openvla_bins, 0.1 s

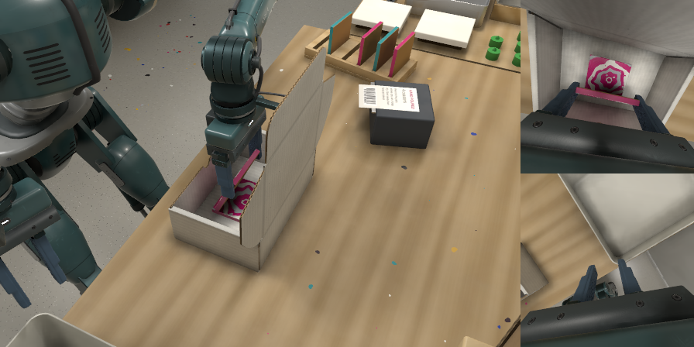R -269 135 595, 22 82 53, -70 51 -50, 36. L -30 -5 812, 6 72 69, -43 64 -63, 90. Base. Camera 660, 0 -70 -71

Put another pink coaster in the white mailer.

128 128 128 128 128 128 84 133 133 129 127 130 127 196 128 128 128
